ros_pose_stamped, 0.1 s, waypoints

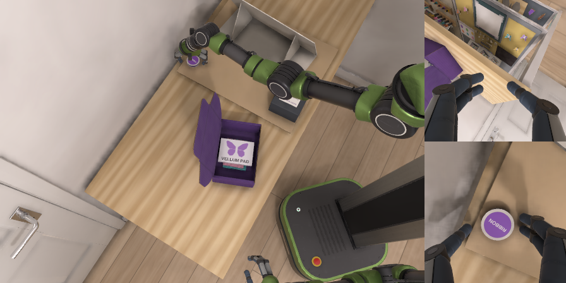R 527 -805 826, -5 -14 -99, -97 26 1, 82, tips 0 -50 146, 12 49 146, -12 49 146. L 534 57 850, 25 -71 -66, 53 67 -52, 40, tips 0 29 146, 12 -28 146, -12 -28 146. Base. Camera 657 26 2144, -8 -32 -94, -97 26 0
right_pose: {position: {x: 0.5270, y: -0.8052, z: 0.8257}, orientation: {x: 0.606, y: -0.792, z: 0.043, w: 0.063}}
right_gripper: {position: 0.0821}
right_thumb: {thumb_x: 0.0000, thumb_y: -0.0499, thumb_z: 0.1457}
right_index: {index_x: 0.0115, index_y: 0.0491, index_z: 0.1464}
right_middle: {middle_x: -0.0115, middle_y: 0.0495, middle_z: 0.1461}
left_pose: {position: {x: 0.5340, y: 0.0566, z: 0.8501}, orientation: {x: 0.209, y: 0.887, z: -0.345, w: 0.223}}
left_gripper: {position: 0.0397}
left_thumb: {thumb_x: 0.0000, thumb_y: 0.0290, thumb_z: 0.1455}
left_index: {index_x: 0.0115, index_y: -0.0278, index_z: 0.1465}
left_middle: {middle_x: -0.0115, middle_y: -0.0277, middle_z: 0.1464}
base: {forward: 0.0000, left: 0.0000, turn_left: 0.000}

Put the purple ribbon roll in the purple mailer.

right_pose: {position: {x: 0.5264, y: -0.8052, z: 0.8238}, orientation: {x: 0.607, y: -0.791, z: 0.048, w: 0.064}}
right_gripper: {position: 0.0699}
right_thumb: {thumb_x: 0.0000, thumb_y: -0.0419, thumb_z: 0.1457}
right_index: {index_x: 0.0115, index_y: 0.0401, index_z: 0.1464}
right_middle: {middle_x: -0.0115, middle_y: 0.0403, middle_z: 0.1462}
left_pose: {position: {x: 0.5341, y: 0.0564, z: 0.8500}, orientation: {x: 0.210, y: 0.887, z: -0.345, w: 0.224}}
left_gripper: {position: 0.0410}
left_thumb: {thumb_x: 0.0000, thumb_y: 0.0295, thumb_z: 0.1453}
left_index: {index_x: 0.0115, index_y: -0.0272, index_z: 0.1464}
left_middle: {middle_x: -0.0115, middle_y: -0.0279, middle_z: 0.1464}
base: {forward: -0.0002, left: -0.0002, turn_left: 0.000}
